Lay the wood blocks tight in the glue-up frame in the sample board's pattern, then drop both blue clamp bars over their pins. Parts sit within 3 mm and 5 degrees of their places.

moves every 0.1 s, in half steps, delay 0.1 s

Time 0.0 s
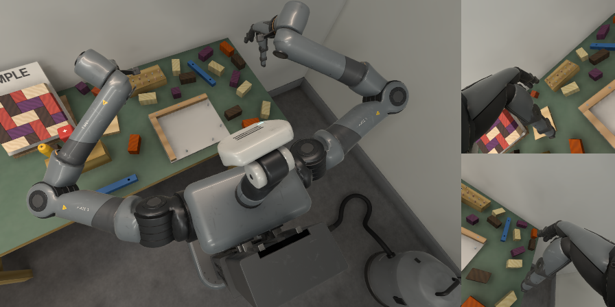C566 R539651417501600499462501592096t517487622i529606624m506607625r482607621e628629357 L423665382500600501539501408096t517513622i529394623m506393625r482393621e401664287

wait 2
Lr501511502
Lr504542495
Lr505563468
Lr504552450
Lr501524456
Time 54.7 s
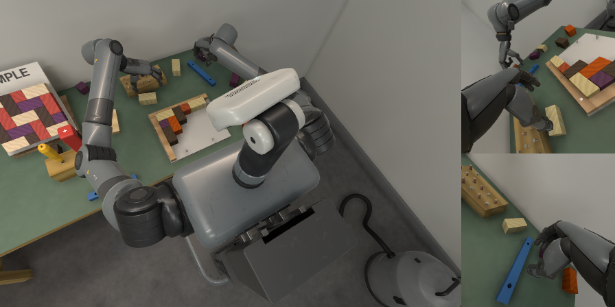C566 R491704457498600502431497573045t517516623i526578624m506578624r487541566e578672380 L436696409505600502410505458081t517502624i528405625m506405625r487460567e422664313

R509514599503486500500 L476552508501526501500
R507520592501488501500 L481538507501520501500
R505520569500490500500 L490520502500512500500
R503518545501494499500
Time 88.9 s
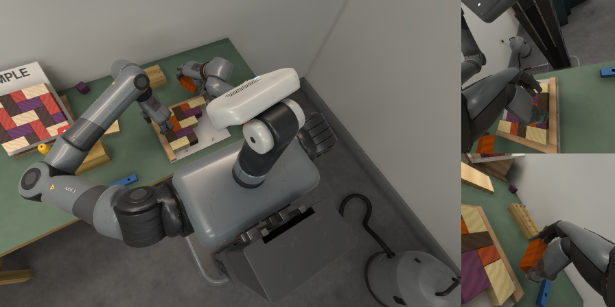C566 R478698413490597521415480549068t517505624i527589625m506590625r487542557e582688362 L450689361485598508412483544045t517484623i526423625m506422624r487460567e403650292

R452496406500492497500 L431472503497464492500
R452500406500492494500 L428472503498464490500
R451498408500490494500 L428474503498466490500
R449498407500490494500 L428472503498464490500
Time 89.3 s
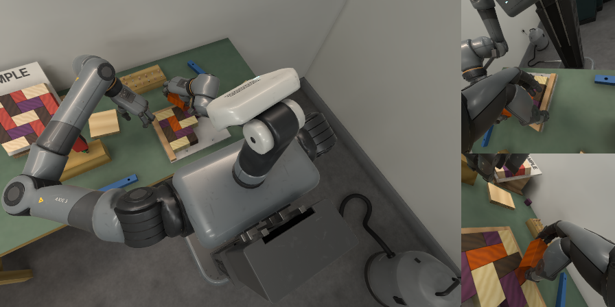C566 R467697393491597521412483544068t517505624i527589625m506590625r487542557e574691360 L434683361491600503402491519045t517484623i526423625m506422624r487460567e399647283

R451498408501490493500 L428472503498464490500
R452498406501490493500 L426472502501464490500
R452498406500490494500 L429474501501466490500
R450498405500490494500e439488505 L439476502501472493500
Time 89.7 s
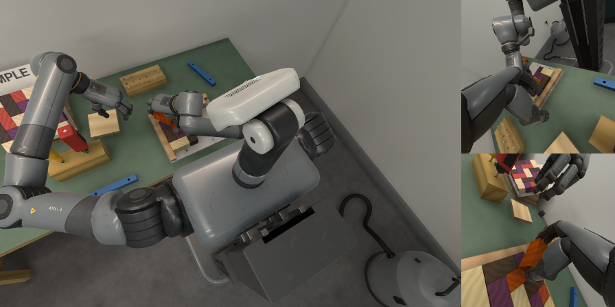C566 R456697372495598521408487537068t517505624i527589625m506590625r487542557e561692358 L418677362499600501400499492045t517484623i526423625m506422624r487460567e398643277

R450498405501490493500e435468534 L456482501502478494500
R451498408502492491500e428454545 L475492501500486497500
R452498409501492493500e424458526
R453498408501490493500e422472492
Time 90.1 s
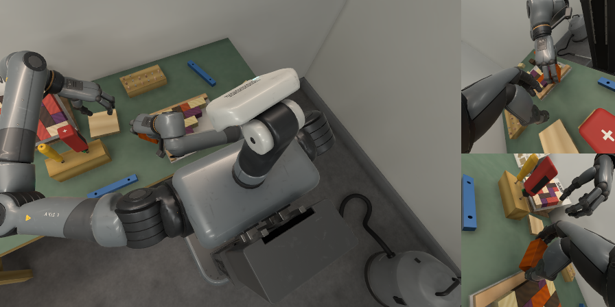C566 R445697351499598522405492530068t517505624i527589625m506590625r487542557e547686363 L408673362504600502403504474045t517484623i526423625m506422624r487460567e397641274

R454498411502490494500e426484469 L503498500
R463496430502492494500e443486471
R476496452e458482487
R490498478499498499500e480486501
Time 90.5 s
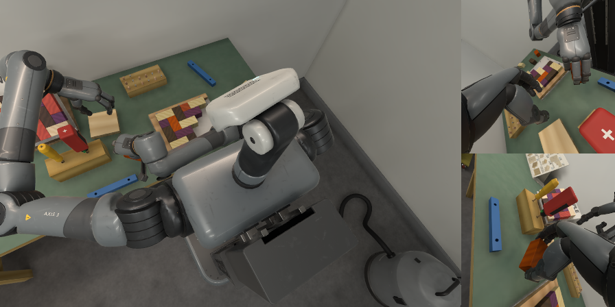C566 R435696333502597524403497524068t517505624i527589625m506590625r487542557e531681359 L408673362504600501403504474045t517484623i526423625m506422624r487460567e397641274

R498500496
hold
hold
B500500499
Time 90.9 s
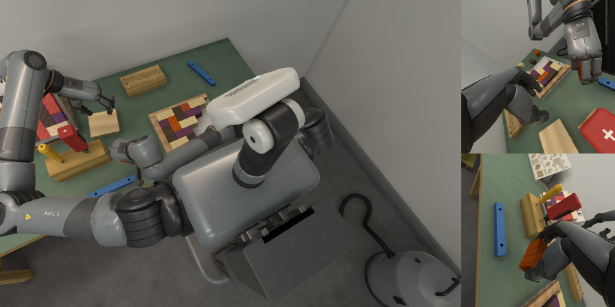C566 R434696330503597523403497523068t517505624i527589625m506590625r487542557e528679359 L408673362503600501403504474045t517484623i526423625m506422624r487460567e397641274

B500500494
L500500500 B501500484
B501500472
L502500504 B501500461
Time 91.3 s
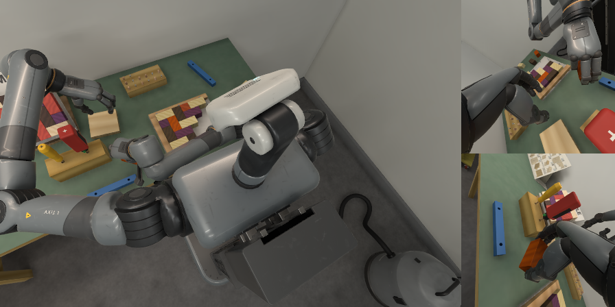C566 R435696332503597523403497525068t517505624i527589625m506590625r487542557e530680359 L410673364504600501403504476045t517484623i526423625m506422624r487460567e397641277

L504500504 B501500452
R503500503 B502500445
B502500438
L501498501500502500500 B502500431
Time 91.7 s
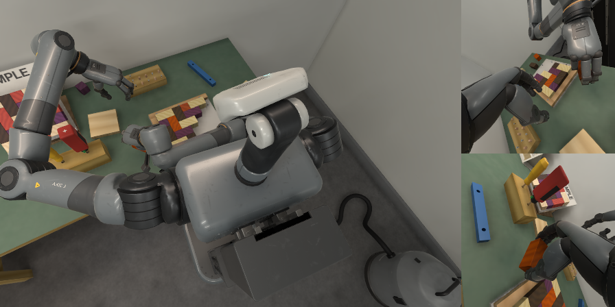C566 R443696345507597523408497538068t517505624i527589625m506590625r487542557e541680359 L423673381504600501401504490045t517484623i526423625m506422624r487460567e398641296

B501500427
B502500423
B502500422
B502500423
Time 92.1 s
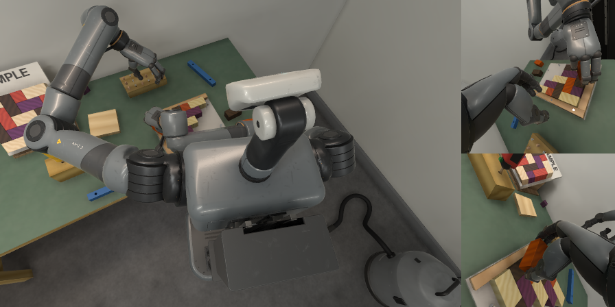C566 R459696363511597521418497557068t517505624i527589625m506590625r487542557e558680354 L448673402504600500401504513045t517484623i526423625m506422624r487460567e404641325

R500498500 B502500424
B502500427
B501500432
R501500499501500499500 B501500439
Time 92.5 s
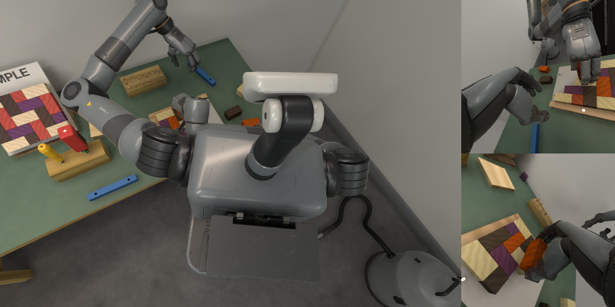C566 R480696378516597517434497575068t517505624i527589625m506590625r487542557e574680346 L478673419504600499407504536045t517484623i526423625m506422624r487460567e418641353

R500498497 B501500448
L499500499 B501500457
B501500466
R497500500 L497500500 B501500476
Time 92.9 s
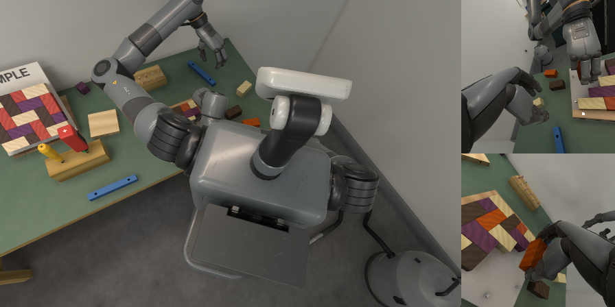C566 R497696384519597515447497585068t517505624i527589625m506590625r487542557e584679338 L502673425503600498414504551045t517484623i526423625m506422624r487460567e432641371

L497500500 B500500487
R497500497 L496500499501498499500 B496500496
B485500500
B470500501
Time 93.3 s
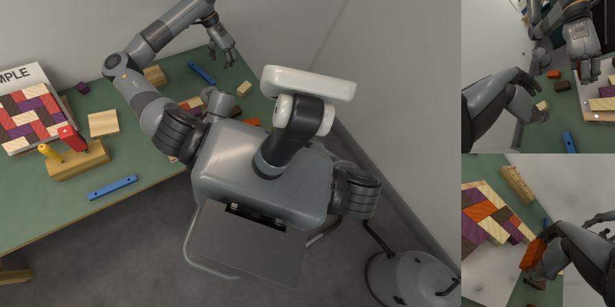C566 R502696386520597514451498587068t517505624i527589625m506590625r487542557e586679335 L509673426504600498416504555045t517484623i526423625m506422624r487460567e435641375

Rt500513500r500501499 B458500500
R498494490 B452500499
B456500498
B468500498
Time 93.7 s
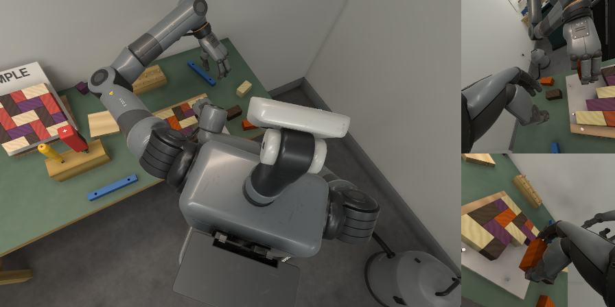C566 R496696369520597514451497587068t516505624i527589625m506590625r486543556e581679320 L502673410504600499416504554045t517484623i526423625m506422624r487460567e430641358

B485500498
hold
R505504510499500501500
hold
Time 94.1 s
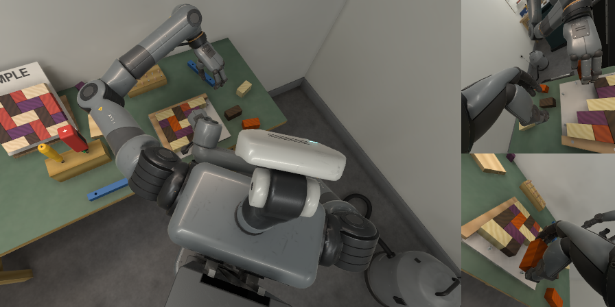C566 R493696361520597514451497587068t516505624i527589625m506590625r486543556e578679311 L500673401504600499416504554045t517484623i526423625m506422624r487460567e427641350

hold
hold
hold
hold
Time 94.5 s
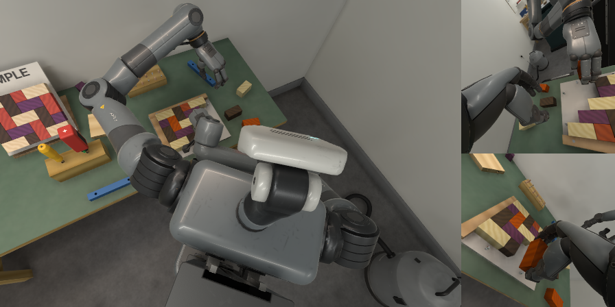C566 R493696361520597514451497587068t516505624i527589625m506590625r486543556e579680311 L500673402504600499416504554045t517484623i526423625m506422624r487460567e427641351

hold
hold
R501510499
R503522500
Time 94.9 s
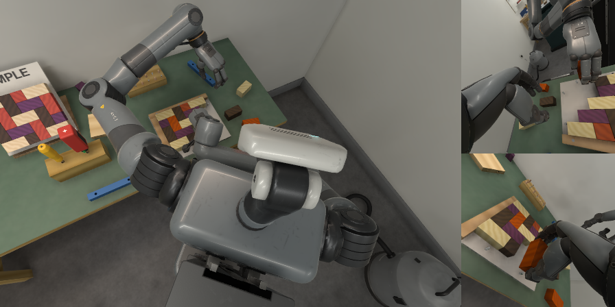C566 R493696362519597514451497587068t516505624i527589625m506590625r486543556e579680311 L500673402504600499416504554045t517484623i526423625m506422624r487460567e427641350

R503528503
R502526504500502500500
R501516501
hold
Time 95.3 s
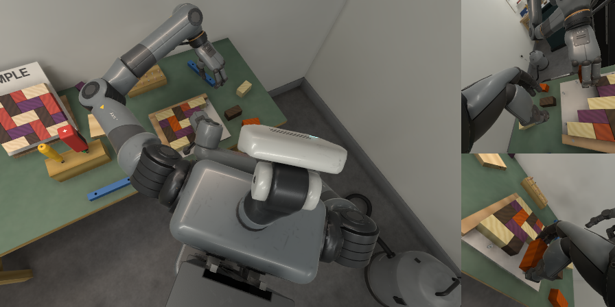C566 R494702362520597514452497588068t516505624i527589625m506590625r486543556e580681310 L500673402504600499416504554045t517484623i526423625m506422624r487460567e427641350

hold
Rt502513500
hold
hold
R500514497
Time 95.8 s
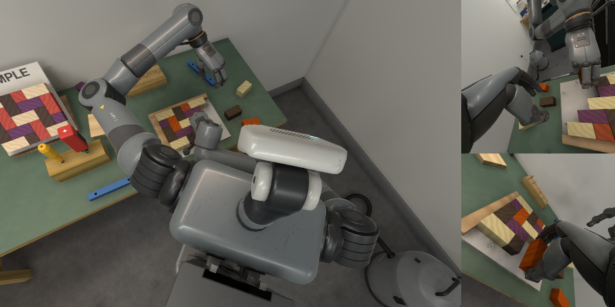C566 R494702362520597514452497588068t517505624i527589625m506590625r486543556e580681310 L500673402504600499416504554045t517484623i526423625m506422624r487460567e427641350

R498530496
R498544496
R499552499t501510500i500495500m500496500
R499542499t500503500i500498500m500498500
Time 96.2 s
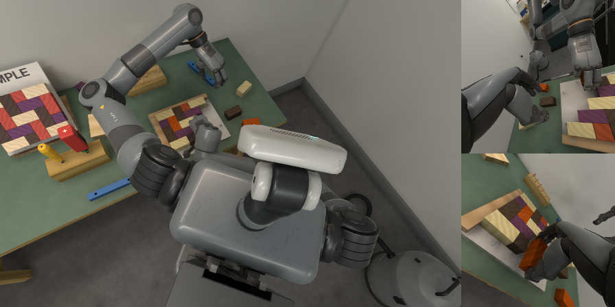C566 R494708361520597514452497588068t517505624i527589625m506590625r486543556e580682308 L500673402504600499416504554045t517484623i526423625m506422624r487460567e427641350

R499528499t500499500i500501500m500501500
R499514499t500499500i500501500m500501500
R499506499499500501500t500499500i500502500m500502500
R499506499t500498500i500503500m500503500
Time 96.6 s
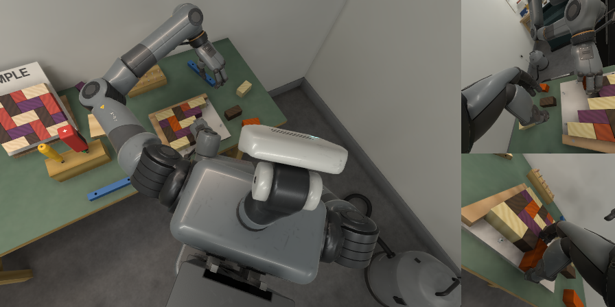C566 R493715361519597514452496588071t517503624i528590625m506591625r486543556e581684306 L500673402504600499416504554045t517484623i526423625m506422624r487460567e427641351

R499504499500500500500t500498500
R503498500500498508500i500503500
R506492502503496521500
R507486504504496528500i500502500e546508482
